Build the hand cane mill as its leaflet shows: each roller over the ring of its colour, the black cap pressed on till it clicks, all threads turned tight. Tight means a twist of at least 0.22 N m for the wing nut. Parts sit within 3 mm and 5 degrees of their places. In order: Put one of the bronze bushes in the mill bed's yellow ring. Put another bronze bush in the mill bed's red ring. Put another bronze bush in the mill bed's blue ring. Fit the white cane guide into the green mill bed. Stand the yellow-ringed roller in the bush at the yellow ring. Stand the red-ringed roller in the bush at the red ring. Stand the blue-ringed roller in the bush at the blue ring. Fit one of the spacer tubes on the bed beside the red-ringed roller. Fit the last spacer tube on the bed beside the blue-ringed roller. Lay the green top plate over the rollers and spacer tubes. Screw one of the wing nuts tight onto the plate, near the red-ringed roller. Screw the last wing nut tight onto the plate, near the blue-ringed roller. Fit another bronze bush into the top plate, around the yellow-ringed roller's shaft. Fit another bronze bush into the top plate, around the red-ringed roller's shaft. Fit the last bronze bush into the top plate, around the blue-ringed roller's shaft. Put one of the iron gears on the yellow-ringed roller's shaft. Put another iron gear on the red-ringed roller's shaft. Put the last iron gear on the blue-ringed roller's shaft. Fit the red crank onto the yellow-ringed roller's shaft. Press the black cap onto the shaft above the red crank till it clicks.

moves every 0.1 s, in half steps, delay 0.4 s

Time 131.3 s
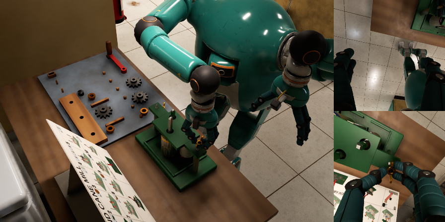C547 R526687396503600498591497458008t500488645i512514646m488512646e486637461 L575656389500600500429500570126t500575645i512426647m488426647e646620392

R500510500
R498510500
R500510500
R500510500
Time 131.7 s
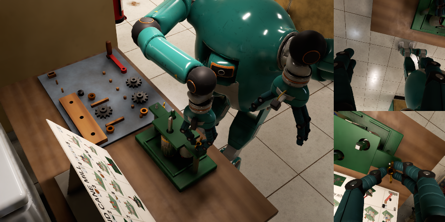C547 R526689396503600498591496458008t500488645i512514646m488512646e485638461 L575656389500600500429500570126t500575645i512426647m488426647e646620392

R500510500
R500508500
hold
Rt500510496i500494498m500490496
